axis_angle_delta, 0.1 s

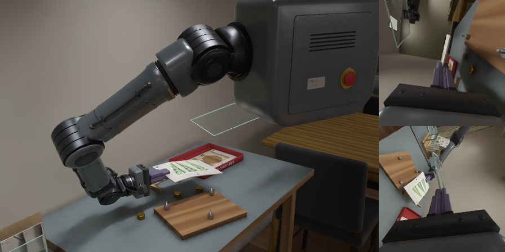R 319 -133 325, 5 98 -21, 1 21 98, 2. L 398 191 110, 12 -99 0, 0 0 -100, 3. Base. Camera -712 670 682, 84 -43 -32, -46 -89 -1

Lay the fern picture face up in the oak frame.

right position: 0.0 0.0 0.0; rotation: 0.99 -0.15 -0.02 0.3; gripper: 0.0
left position: -1.3 -0.4 0.0; rotation: -0.02 -0.02 -1.00 2.1; gripper: 0.0
